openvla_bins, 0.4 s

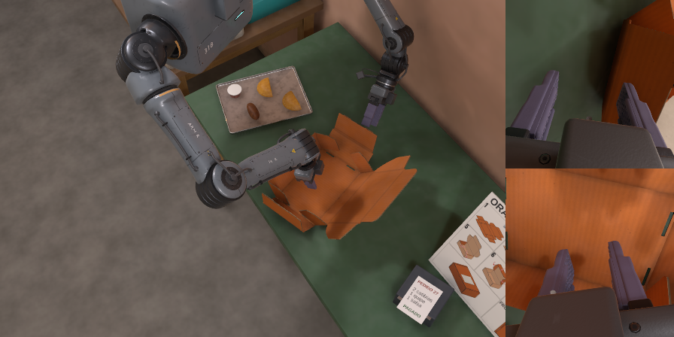R 188 31 1767, 28 43 86, -31 89 -34, 38. L 386 -153 1891, -31 91 29, -51 10 -86, 61. Base. Camera 1618, -7 -53 -85

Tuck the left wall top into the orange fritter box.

109 125 98 102 79 45 255 128 128 128 128 128 128 167 128 128 128
